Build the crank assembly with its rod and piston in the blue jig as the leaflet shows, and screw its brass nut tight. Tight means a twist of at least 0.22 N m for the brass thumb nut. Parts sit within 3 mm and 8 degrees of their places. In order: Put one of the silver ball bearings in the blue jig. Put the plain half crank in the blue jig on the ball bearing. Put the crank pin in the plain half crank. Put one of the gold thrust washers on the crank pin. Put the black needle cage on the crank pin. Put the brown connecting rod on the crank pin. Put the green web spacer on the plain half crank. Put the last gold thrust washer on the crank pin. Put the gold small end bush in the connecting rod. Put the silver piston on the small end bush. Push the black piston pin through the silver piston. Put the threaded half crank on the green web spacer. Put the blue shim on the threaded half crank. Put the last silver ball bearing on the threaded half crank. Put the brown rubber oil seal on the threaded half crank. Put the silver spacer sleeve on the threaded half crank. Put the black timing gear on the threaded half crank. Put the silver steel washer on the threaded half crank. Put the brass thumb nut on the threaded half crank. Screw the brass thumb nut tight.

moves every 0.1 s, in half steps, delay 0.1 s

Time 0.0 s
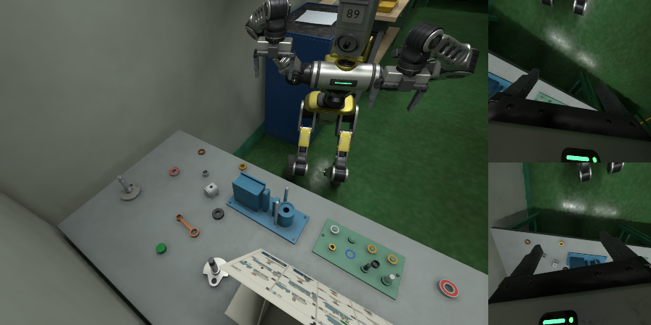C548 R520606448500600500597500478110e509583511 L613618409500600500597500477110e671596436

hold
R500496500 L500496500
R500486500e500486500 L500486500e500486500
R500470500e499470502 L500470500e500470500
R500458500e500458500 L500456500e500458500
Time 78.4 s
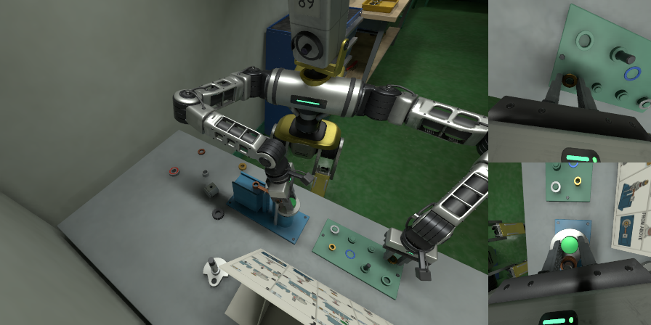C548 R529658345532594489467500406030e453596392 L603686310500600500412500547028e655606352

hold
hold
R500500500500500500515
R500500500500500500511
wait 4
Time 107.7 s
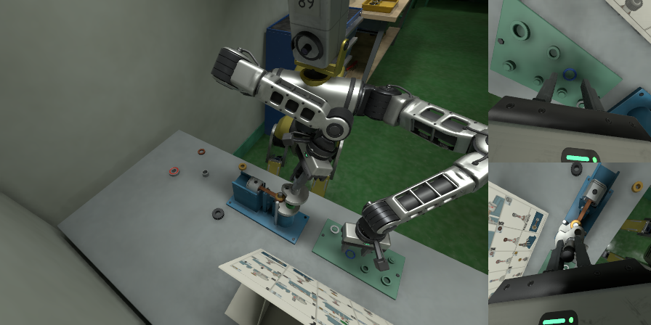C548 R527635347466594496486500599020e488567388 L574683315500600500403500523046e636600340

R484516496 L500530500
R496518500502502501500 L500518500
R499516502 L500508500
R499514502500500500500 L500504500500500500478
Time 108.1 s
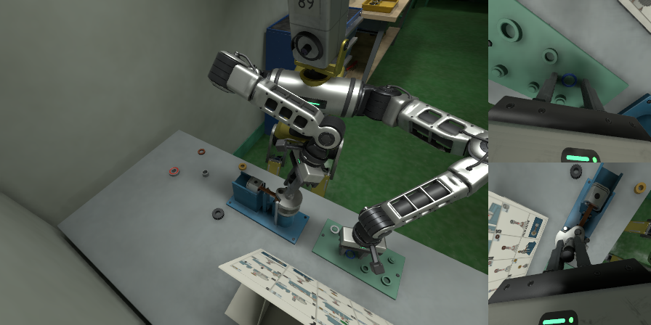C548 R524640346465594497489499599020e486569387 L574688315500600500403500523046e634601338

R498512503
R498510503
R499506502
hold
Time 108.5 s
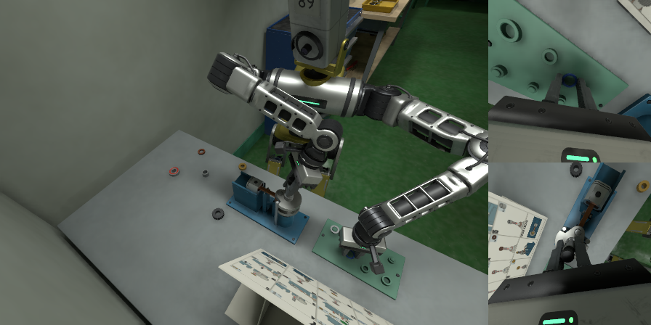C548 R524642346465594496489500599020e485570387 L574688315500600500403500523028e634602338

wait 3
R497510501502500501514
R497510501502500501509
hold
hold
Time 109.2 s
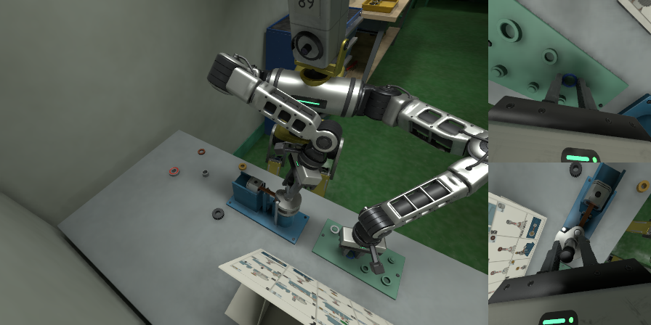C548 R523643346465594496489500599030e485570387 L574688315500600500403500523028e634602338

R500494500 L502494501
R500478500 L502480501
R502452501 L495464504
R502426501 L485452510
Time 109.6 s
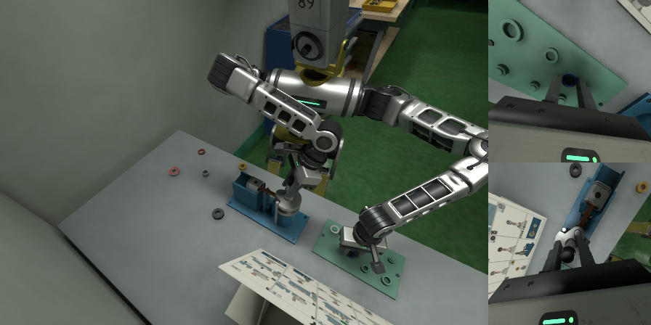C548 R523641346465594497489499599029e485570387 L574687315500600500403500523028e635601339

R500416500 L472440521500502500500
R500424500 L460428530
R494446503500498500500 L452420535500504500500
R482474511503494499500 L449416537e470454499
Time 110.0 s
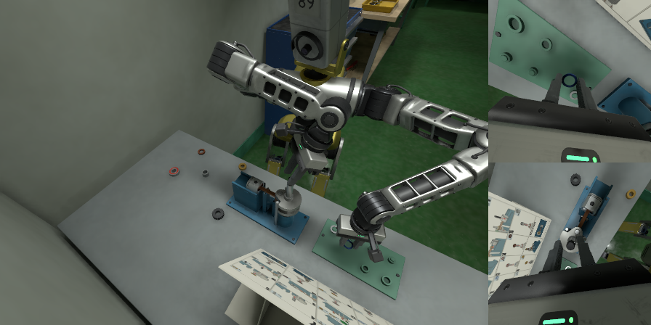C548 R524625346465594497489499599029e485564391 L568674319500600500403500524028e634596339

R464500519504488498500 L449414537503504499500
R446520529506480497500 L449414537
R431534536507474495534 L449414537500502500500
R421542542508470493500 L448416539500504500500
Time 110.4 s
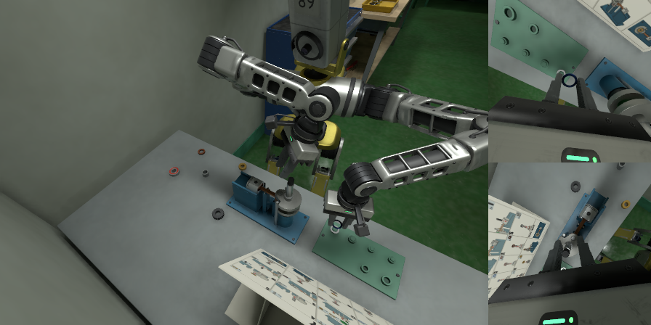C548 R517623350467594496480497598029e477563395 L558656327500600500404500526028e627586339

R417544545510470494500 L448416539
R416544546510470494500 L447414536500504500500
R416542546510468494500 L447416536e453452514
R416542546510468494500 L444420542500504500500e448452519
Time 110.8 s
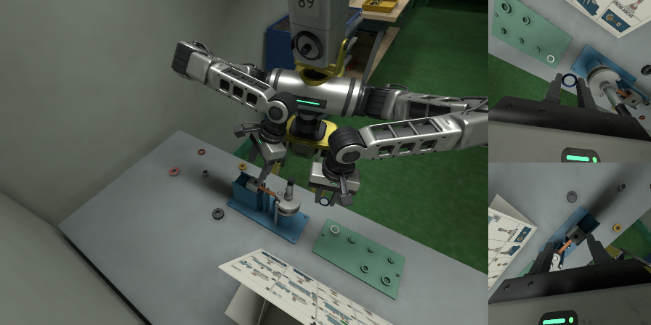C548 R499633360472596495458492591063e457569404 L546637335500600500404500529028e618577341

R416544546510470494500 L439434546502504501500e440460516
R416544546508470493500 L432454551502504501500
R416542546508470493500 L437476545500504500500
R416542546510468494500e445550588 L453490533
